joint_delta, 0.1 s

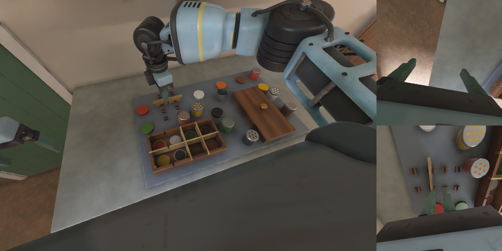R joints 127 13 -101 73 -82 82 -42, 585 -54 84, -2 0 -100, -98 -19 2, 18. L joints -4 135 20 116 116 -56 39, 455 337 119, -1 0 -100, 0 -100 0, 110. Torso joints 339. Base. Head -19 58. Camera 201 -22 464, 50 -17 -85, -32 -95 0

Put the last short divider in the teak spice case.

R492471498427501500564500 B500500500
